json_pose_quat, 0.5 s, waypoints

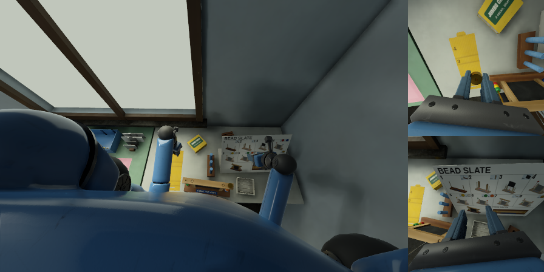R 422 -155 305, 43 25 -87, 50 -87 0, 44. L 357 276 203, 0 0 -100, -11 -99 0, 25. Base. Camera 95 16 966, 48 15 -87, 29 -96 0
{"right": {"position": [0.422, -0.155, 0.305], "rotation": [0.065, -0.933, -0.250, -0.250], "gripper": 0.044}, "left": {"position": [0.357, 0.276, 0.203], "rotation": [0.002, 0.999, -0.053, -0.001], "gripper": 0.025}, "base": [0.000, 0.000, 0.000]}

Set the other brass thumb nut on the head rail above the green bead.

{"right": {"position": [0.422, -0.154, 0.305], "rotation": [0.064, -0.933, -0.250, -0.250]}, "left": {"position": [0.267, 0.204, 0.214], "rotation": [-0.001, 0.968, -0.250, 0.000], "gripper": 0.017}}
